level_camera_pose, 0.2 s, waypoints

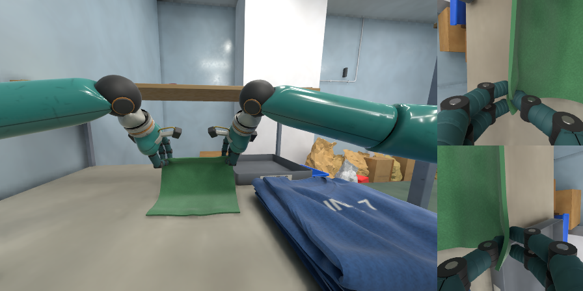R 30 111 470, -20 68 70, -6 -72 69, 0, tips 0 -11 147, 12 5 147, -12 5 148. L -168 111 448, 6 68 73, 6 73 -68, 0, tips 0 9 147, 12 -7 147, -12 -6 148. Base. Head -6 9. Camera 237, 0 15 99, 100 0 0
R508528368480568570494428569000t500500500i500500500m500500500 L458528362506568573506573432000t500500500i500500500m500500500 B500500500 E500500

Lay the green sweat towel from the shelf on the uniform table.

R508535368479566572494426567000t500521490i500487494m500483492 L458535362506566575506574434000t500481490i500514494m500515493
